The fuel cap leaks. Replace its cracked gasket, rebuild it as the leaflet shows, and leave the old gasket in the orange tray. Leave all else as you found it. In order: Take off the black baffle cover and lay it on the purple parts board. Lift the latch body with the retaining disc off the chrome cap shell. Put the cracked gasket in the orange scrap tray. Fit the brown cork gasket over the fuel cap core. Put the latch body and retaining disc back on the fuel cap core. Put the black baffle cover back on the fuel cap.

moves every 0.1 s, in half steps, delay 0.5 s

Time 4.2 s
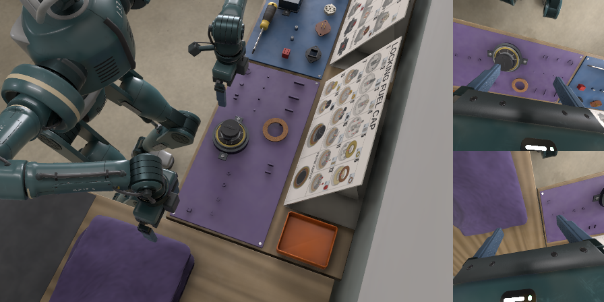C563 R450756335500600500536500593110e377689330 L488763426500600499536501593110e497723500

R485508475488484498500
R482506470486480498500e475506499
R479508466484476499500e473506498
R479510465480472498500e470512497
R480512463478470497500
R482512463477466499500
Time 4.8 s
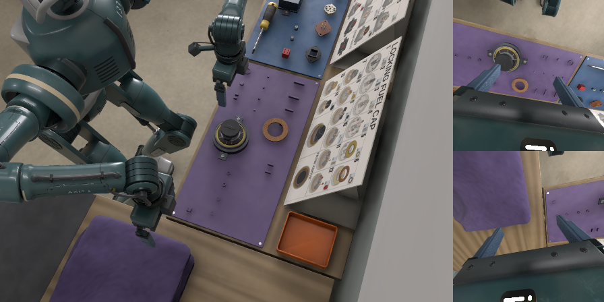C563 R448757331501600494528505596110e373691329 L488763426500600499536501593110e497723500

R484510464475462501500
R487510467472458502500
R490510472470454502500
R496508478468450501500
R507506485466448500500e469542491
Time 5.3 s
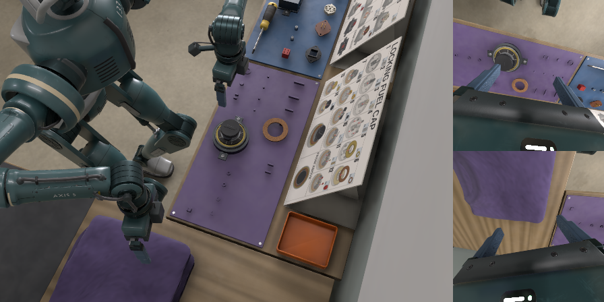C563 R442760320508597476500524597110e364695327 L488763426500600499536501593110e497723500

R517500491463448499500e476550489
R530494498462448495500e480546492
R541484508460450488500e483546493
R554472516460452482500e488552490
R566460524462456474500e495554488
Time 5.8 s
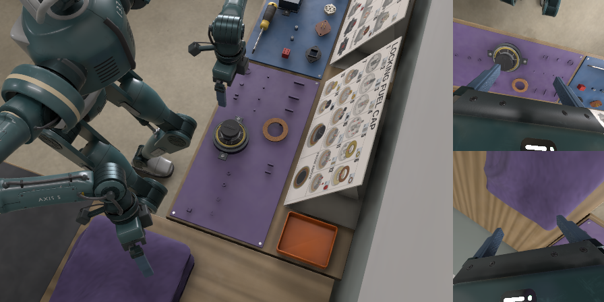C563 R440763313521588458463547580110e355705325 L488763426500600499536501593110e497722500

R573448535465458464500e500548492
R576434546469460457500e507548492
R577422557473460450500e511544491
R573414570478458447500e515536492
R563414582483456447500e517534491
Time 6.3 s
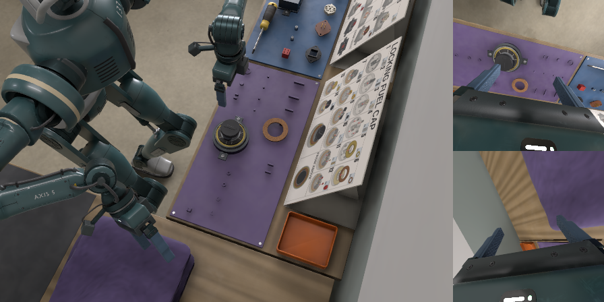C563 R454757316557562446442577528110e351718323 L488763426500600499536501593110e497723500

R553414595486452448500e521536492
R538418610487448452500e526534491
R524428622485446458500e530528492
R511442631481442465500e531522493
R499458635477442472500e535522494
